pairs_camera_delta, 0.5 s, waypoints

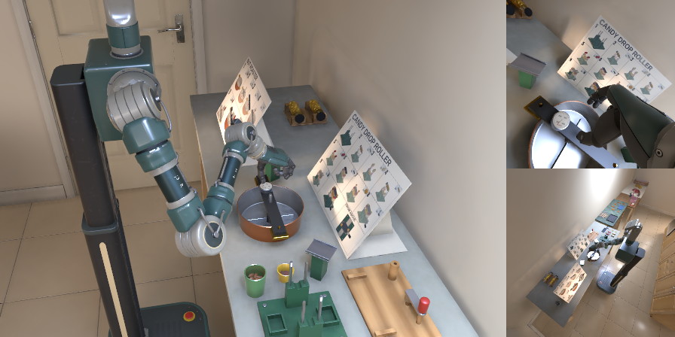R 66 26 1500, 3 77 63, 94 -24 25, 58, tips 15 11 125, 24 84 126, 6 84 125, -10 40 66, -21 38 59. Base. Camera 1048, 0 -82 -58

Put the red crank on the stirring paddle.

position x=+76 y=+54 z=-94 rotation rx=+10.2 ry=+16.9 rz=+8.1 grip=+1 thumb thumb_x=+0 thumb_y=-1 thumb_z=+0 index index_x=+0 index_y=+0 index_z=+0 middle middle_x=+0 middle_y=+0 middle_z=+0 ring ring_x=+0 ring_y=+0 ring_z=-1 little little_x=+0 little_y=+0 little_z=+0 | base forward=+0 left=+0 turn_left=+0.0
